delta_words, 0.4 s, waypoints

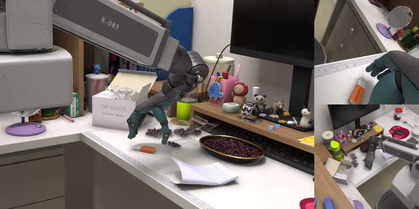R -12 394 1182, -1 100 -1, -93 0 36, 82, tips 15 -1 122, 21 96 121, 4 96 123, -13 97 120, -28 95 102. Camera 1189, 1 25 97, 100 -4 0

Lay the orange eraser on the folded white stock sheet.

R left 7 down 19 away 6 tipaway 0 close 1t500500500i500500500m500500500r500500500l500500499
